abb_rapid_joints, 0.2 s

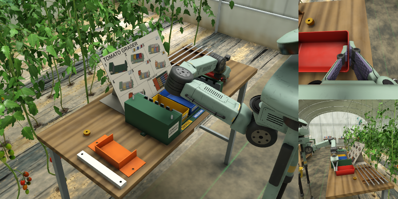R joints -18 108 97 112 82 34 -4, 598 -450 42, 4 -69 -72, -100 0 -6, 2. Torso joints 606. Base. Camera -1 949 957, 51 -62 -59, -77 -63 0
MoveAbsJ [-18.1,107.6,96.8,112.4,82.3,33.7,-3.9], vmax, fine, tool0;
g_MoveTo 2.2;
Set_torso [606.4];
Set_base [0.0,0.0,0.0];

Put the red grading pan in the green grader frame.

MoveAbsJ [-18.5,108.3,95.1,112.3,80.5,34.9,-3.2], vmax, fine, tool0;
g_MoveTo 0.0;
